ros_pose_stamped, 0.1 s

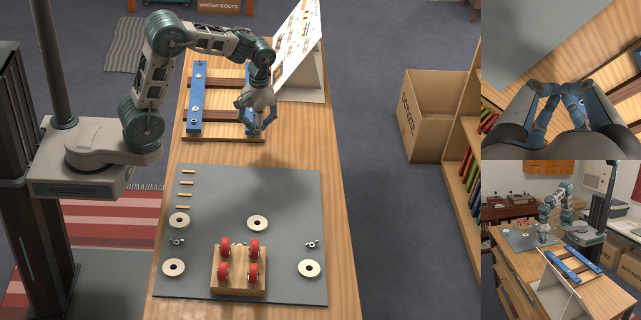R 548 125 112, 0 0 -100, -13 99 0, 8, tips 0 -13 157, 13 0 157, 0 14 157, -15 0 157. Base. Camera 529 -1372 1308, -1 75 -67, 100 4 2
pose: {position: {x: 0.5475, y: 0.1251, z: 0.1123}, orientation: {x: 0.067, y: -0.998, z: 0.002, w: 0.001}}
gripper: {position: 0.0079}
thumb: {thumb_x: 0.0000, thumb_y: -0.0127, thumb_z: 0.1574}
index: {index_x: 0.0130, index_y: 0.0000, index_z: 0.1571}
middle: {middle_x: 0.0000, middle_y: 0.0143, middle_z: 0.1570}
ring: {ring_x: -0.0146, ring_y: 0.0000, ring_z: 0.1570}
base: {forward: 0.0000, left: 0.0000, turn_left: 0.000}

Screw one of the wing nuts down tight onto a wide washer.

pose: {position: {x: 0.5444, y: 0.1908, z: 0.1151}, orientation: {x: 0.162, y: -0.987, z: 0.000, w: 0.002}}
gripper: {position: 0.0000}
thumb: {thumb_x: 0.0000, thumb_y: -0.0092, thumb_z: 0.1552}
index: {index_x: 0.0079, index_y: 0.0000, index_z: 0.1543}
middle: {middle_x: 0.0000, middle_y: 0.0090, middle_z: 0.1544}
ring: {ring_x: -0.0093, ring_y: 0.0000, ring_z: 0.1543}
base: {forward: 0.0002, left: 0.0000, turn_left: 0.000}
